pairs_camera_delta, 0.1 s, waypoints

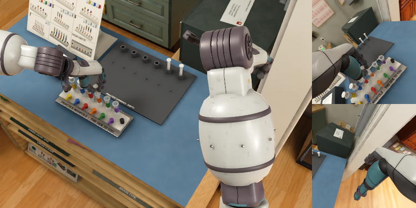R 212 -51 881, 2 57 82, 76 -54 36, 119, tips 21 -14 152, 30 130 154, 6 130 155. L -233 -62 1315, 3 55 84, -79 52 -32, 0, tips 21 -48 152, 33 -68 154, 9 -67 154. Base. Camera 1189, -2 -57 -82

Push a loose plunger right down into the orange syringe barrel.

R: position x=+0 y=+0 z=+0 rotation rx=+0.0 ry=-0.2 rz=+0.1 thumb thumb_x=+0 thumb_y=+0 thumb_z=+0 index index_x=+0 index_y=+0 index_z=+0 middle middle_x=+0 middle_y=+0 middle_z=+0 | L: position x=+0 y=+12 z=+16 rotation rx=+0.2 ry=+0.1 rz=-0.1 thumb thumb_x=-1 thumb_y=-5 thumb_z=-1 index index_x=-1 index_y=+4 index_z=-2 middle middle_x=+0 middle_y=+3 middle_z=-2 | base forward=+0 left=+0 turn_left=+0.0
